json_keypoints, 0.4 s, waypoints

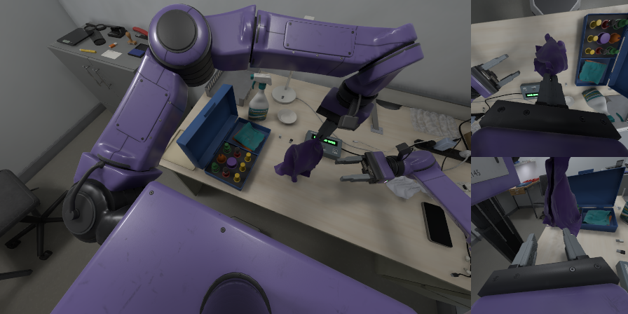R 453 -213 207, -39 89 -23, 92 40 -1, 52. L 454 -85 331, -5 1 -100, 24 97 0, 3. Base. Head 25 62. Camera 109 27 697, 43 20 -88, 42 -91 0
{"right": {"points": [500.3, -319.7, 234.4, 420.2, -227.1, 207.6, 486.3, -198.2, 206.8]}, "left": {"points": [460.1, -86.7, 451.3, 456.8, -74.4, 331.4, 451.4, -96.5, 331.5]}, "base": [0.0, 0.0, 0.000], "head": [0.435, 1.082]}

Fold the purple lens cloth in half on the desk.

{"right": {"points": [520.3, -299.5, 230.5, 431.5, -214.3, 209.8, 491.4, -179.9, 209.5]}, "left": {"points": [459.1, -85.2, 452.4, 456.6, -73.6, 332.6, 449.9, -93.3, 332.6]}}
